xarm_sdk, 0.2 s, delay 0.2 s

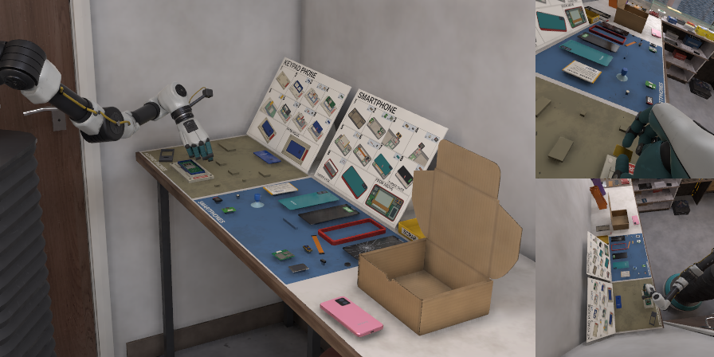R 487 -514 59, 16 -24 -96, -83 -56 1, 3, tips 18 33 107, 19 58 108, 7 44 68, -10 42 60, -21 40 54. Base. Camera -1771 -1144 956, 91 18 -38, 20 -98 1
arm.set_servo_cartesian([486.6, -514.3, 59.0, 179.6, -16.9, -55.8])
arm.set_gripper_position(29)
arm.move_thumb(18.1, 32.8, 106.9)
arm.move_index(18.9, 58.3, 108.3)
arm.move_middle(6.6, 43.9, 67.8)
arm.move_ring(-9.5, 41.5, 60.0)
arm.move_little(-21.0, 40.0, 54.4)
base.move(0.0, 0.0, 0.0)

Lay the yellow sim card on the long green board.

arm.set_servo_cartesian([485.6, -515.2, 59.2, 179.7, -16.9, -55.8])
arm.set_gripper_position(0)
arm.move_thumb(18.2, 36.2, 105.4)
arm.move_index(18.8, 54.7, 106.2)
arm.move_middle(6.6, 43.9, 67.9)
arm.move_ring(-9.8, 41.0, 59.4)
arm.move_little(-20.6, 40.0, 54.5)
base.move(4.6, 28.0, 5.9)
